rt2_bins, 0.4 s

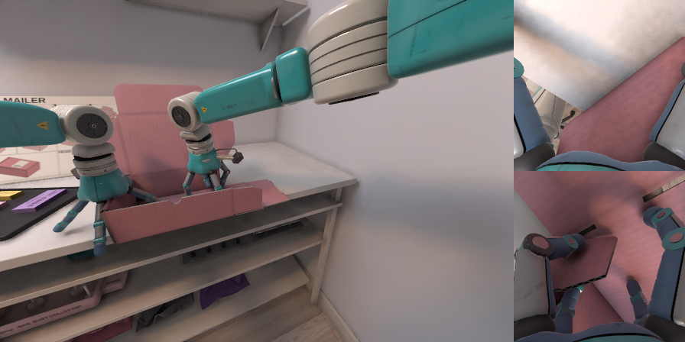R 601 -69 825, 19 -12 -98, -22 96 -16, 72, tips 0 -28 122, 61 0 123, 0 57 124, -22 0 122. L 561 141 802, 0 0 -100, 100 0 0, 126, tips 0 94 107, 100 0 105, 0 -98 106, -95 0 109. Base. Head -21 23. Camera 160 -34 1058, 86 -33 -39, -36 -93 0

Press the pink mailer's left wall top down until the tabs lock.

0 128 128 128 128 128 128 137 128 138 126 127 128 128 128 129 127 125 128 130 128 128 128 128 128 128 0 128 132 126 128 128 128 128 128 128 128 128 128 128 128 128 128 128
